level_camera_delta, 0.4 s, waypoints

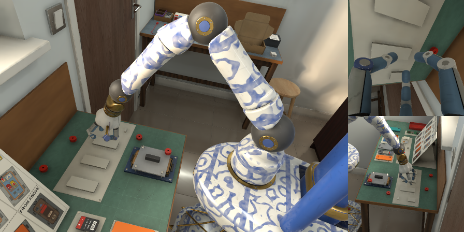R -198 667 601, -35 93 10, -86 -36 37, 37, tips 0 -26 147, 23 13 147, -23 13 147. Base. Camera 737, 9 66 74, 99 -13 0

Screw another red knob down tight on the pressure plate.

R430509509523415481499t500499500i500500500m500500500 B500500500
